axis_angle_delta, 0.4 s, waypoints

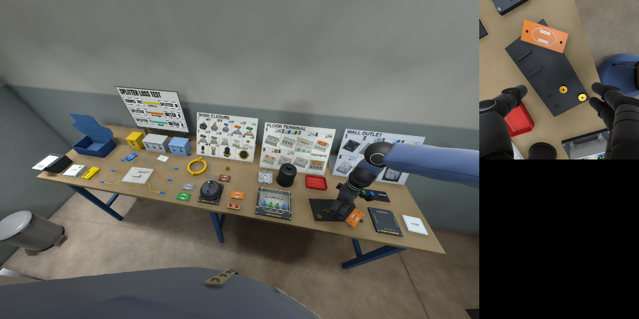R 643 -326 98, 4 -5 -100, -94 33 -5, 118, tips 0 -71 177, 15 69 178, -15 70 178. Base. Camera 132 17 849, 64 22 -74, 32 -95 -1

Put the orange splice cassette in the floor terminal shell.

position: 0.5 -9.3 -1.8; rotation: 0.21 0.18 -0.96 10.4; gripper: 11.8; thumb: 0.0 0.0 0.0; index: 0.0 0.0 0.0; middle: 0.0 0.0 0.0
base: 0.0 0.0 0.0
